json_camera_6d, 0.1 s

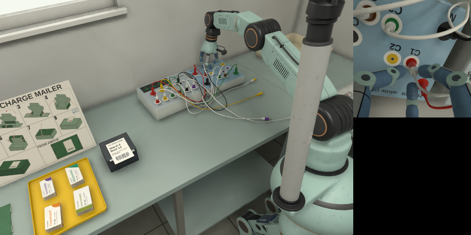R 164 -275 1344, -7 78 62, -96 12 -25, 22, tips 0 -19 146, 17 9 146, -17 10 147. Base. Camera 785, -6 -75 -65
{"arm": {"position": [0.164, -0.275, 1.344], "rotation": [0.269, 0.611, -0.745, -0.961, 0.117, -0.251], "gripper": 0.022, "thumb": [0.000, -0.019, 0.146], "index": [0.017, 0.009, 0.146], "middle": [-0.017, 0.010, 0.147]}, "base": [0.000, 0.000, 0.000]}

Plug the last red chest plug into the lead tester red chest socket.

{"arm": {"position": [0.162, -0.275, 1.343], "rotation": [0.269, 0.611, -0.745, -0.961, 0.116, -0.252], "gripper": 0.013, "thumb": [0.000, -0.014, 0.146], "index": [0.012, 0.007, 0.146], "middle": [-0.013, 0.008, 0.146]}, "base": [0.000, 0.000, 0.000]}
